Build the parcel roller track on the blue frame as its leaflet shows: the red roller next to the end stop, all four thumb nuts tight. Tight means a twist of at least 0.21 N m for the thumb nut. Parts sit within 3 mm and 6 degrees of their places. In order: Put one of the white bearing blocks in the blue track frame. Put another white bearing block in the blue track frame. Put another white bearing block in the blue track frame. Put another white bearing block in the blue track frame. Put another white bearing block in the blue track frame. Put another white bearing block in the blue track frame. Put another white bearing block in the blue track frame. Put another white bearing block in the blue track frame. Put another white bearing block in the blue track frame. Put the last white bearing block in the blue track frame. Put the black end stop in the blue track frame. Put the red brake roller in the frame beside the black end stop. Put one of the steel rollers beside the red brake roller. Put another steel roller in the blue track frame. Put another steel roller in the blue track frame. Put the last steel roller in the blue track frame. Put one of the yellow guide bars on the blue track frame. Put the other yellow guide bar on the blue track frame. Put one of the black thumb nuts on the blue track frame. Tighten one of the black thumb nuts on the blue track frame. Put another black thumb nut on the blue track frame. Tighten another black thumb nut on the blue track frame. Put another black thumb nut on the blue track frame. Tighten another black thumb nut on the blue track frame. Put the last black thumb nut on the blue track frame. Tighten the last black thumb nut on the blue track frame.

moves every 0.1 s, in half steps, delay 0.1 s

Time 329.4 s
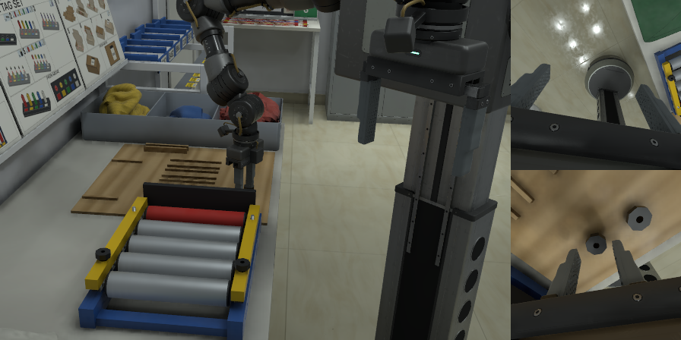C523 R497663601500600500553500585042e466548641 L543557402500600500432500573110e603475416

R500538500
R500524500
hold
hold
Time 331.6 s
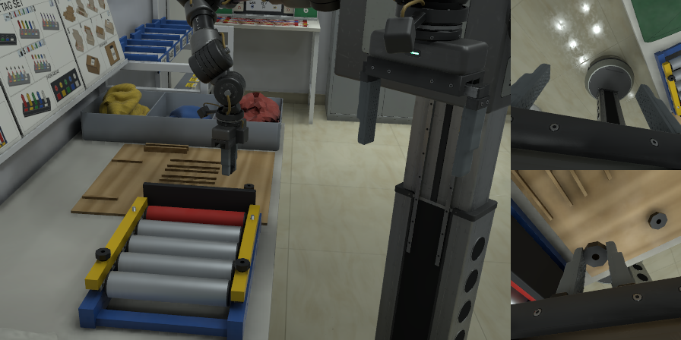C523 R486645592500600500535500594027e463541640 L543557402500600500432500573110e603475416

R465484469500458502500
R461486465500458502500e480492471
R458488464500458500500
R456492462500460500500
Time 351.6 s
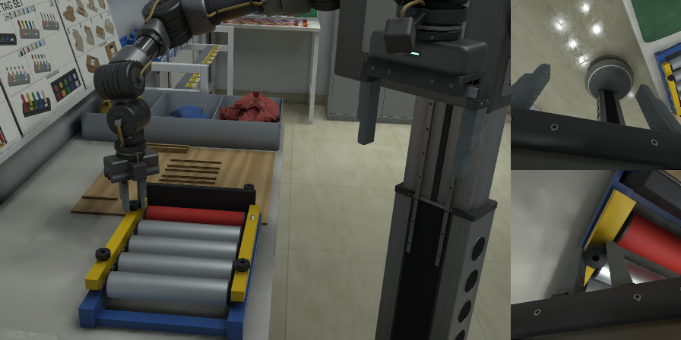C523 R435650547500600500588500548027e450553599 L543557402500600500432500573110e603475416

R500498502500616500500
R500498502500614500500
R500498502500616500500
R500496502500614500500e502506502
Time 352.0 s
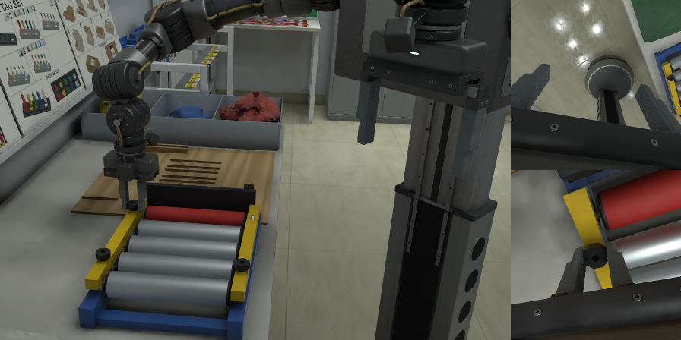C523 R435650547500600500596500472027e451557600 L543557402500600500432500573110e603475416

R500496502500614500500
R500496502500616500500
R500496502500594500500
R502496502500552500500
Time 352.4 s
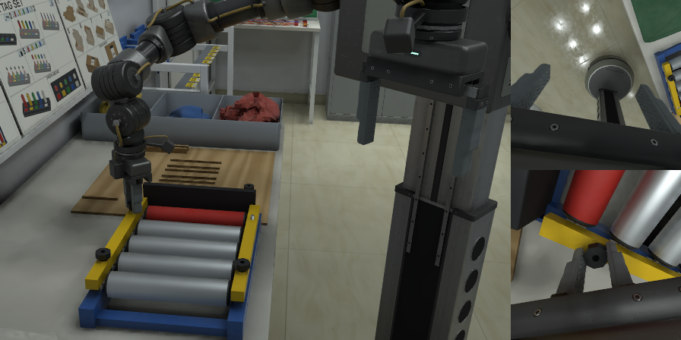C523 R435650547500600500548500412027e452559600 L543557402500600500432500573110e603475416

hold
hold
hold
R502496502500498500510
hold
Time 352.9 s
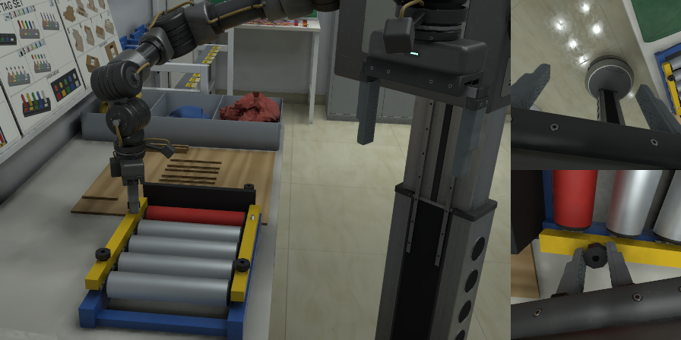C523 R435650547500600500527500404027e452560600 L543557402500600500432500573110e603475416

hold
hold
R500500500500476500500
R500500498500434500500
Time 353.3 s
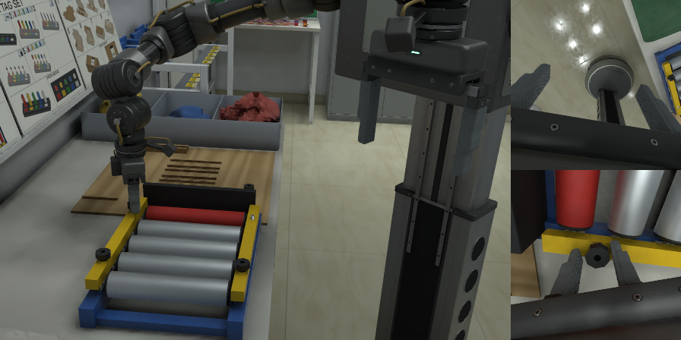C523 R435649547500600500528500404037e452559601 L543557402500600500432500573110e603475416

R500500498500400500500
R500500500500388500500
R500500500500384500500e493482497
R500498500500386500500
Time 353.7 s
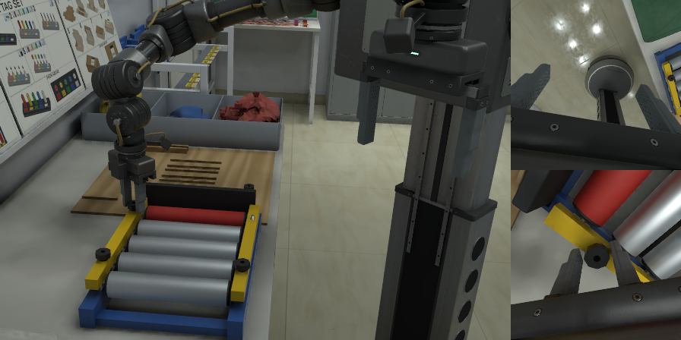C523 R435650547500600500581500441037e452558600 L543557402500600500432500573110e603475416

R500498500500386500500
R500500500500386500500
R500500500500386500500
R500500500500384500500
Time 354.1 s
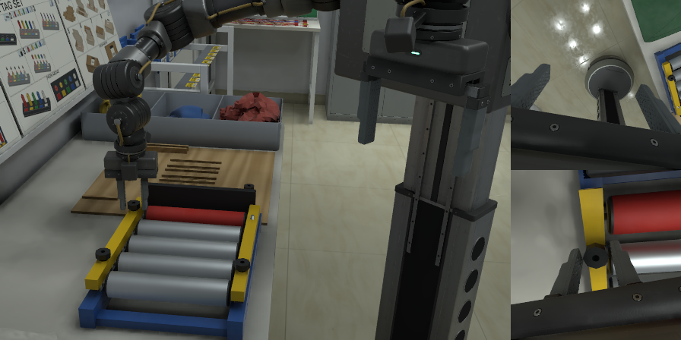C523 R435650547500600500597500525037e450554599 L543557402500600500432500573110e603475416

R500500500500386500500e493480495
R500500500500386500500
R502500500500384500500
R502498500500384500500
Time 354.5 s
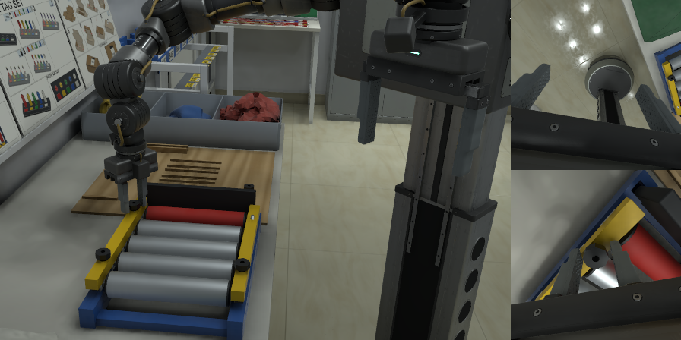C523 R435650547500600500551500586037e449551598 L543557402500600500432500573110e603475416

R500498500500384500500
R500500502500386500500
R500500500500386500500e495480491
R500500500500386500500
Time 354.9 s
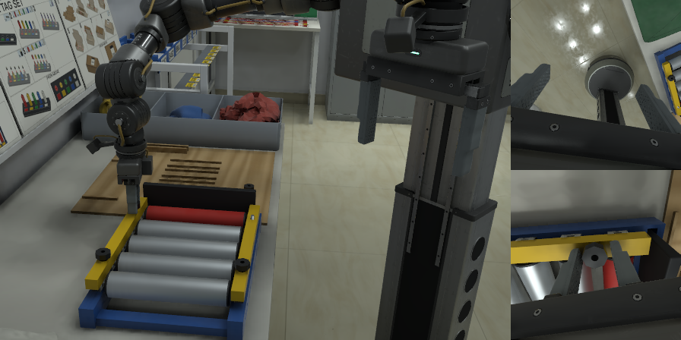C523 R435650547500600500485500599037e449549597 L543557402500600500432500573110e603475416

R500498500500384500500
R502500500500384500500
R500500500500386500500
R500500500500386500500
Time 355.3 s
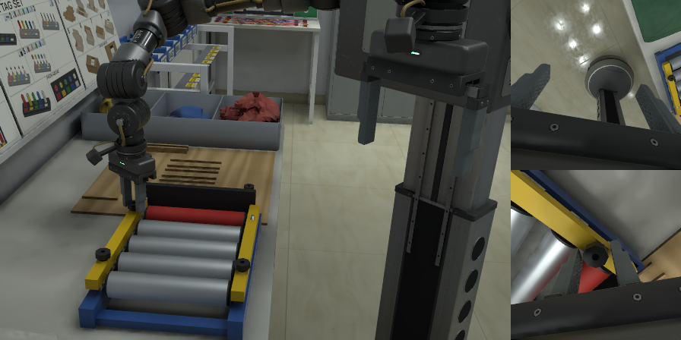C523 R435650547500600500414500551037e448545595 L543557402500600500432500573110e603475416

R500498500500384500500
R500498500500386500500e494476487
R500498500500384500500
R500500500500384498500
